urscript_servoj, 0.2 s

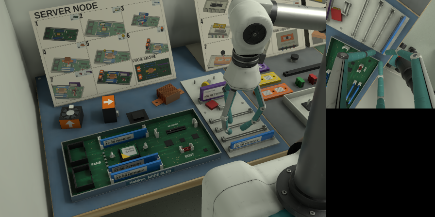R joints 96 50 -80 123 -85 99 73, 394 -135 930, 0 0 -100, -100 -1 0, 30, tips 0 -22 200, 18 10 199, -18 11 199. Torso joints 273. Camera -167 242 1575, 71 -23 -66, -33 -94 -2
servoj([1.6760, 0.8776, -1.3909, 2.1484, -1.4756, 1.7222, 1.2718])
rq_move(211)
set_thumb([0.000, -0.022, 0.200])
set_index([0.018, 0.010, 0.199])
set_middle([-0.018, 0.011, 0.199])
set_torso([0.273])

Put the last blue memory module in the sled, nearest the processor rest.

servoj([1.6503, 1.0382, -1.3778, 2.1930, -1.4837, 1.7263, 1.1539])
rq_move(210)
set_thumb([0.000, -0.021, 0.199])
set_index([0.019, 0.011, 0.199])
set_middle([-0.019, 0.011, 0.199])
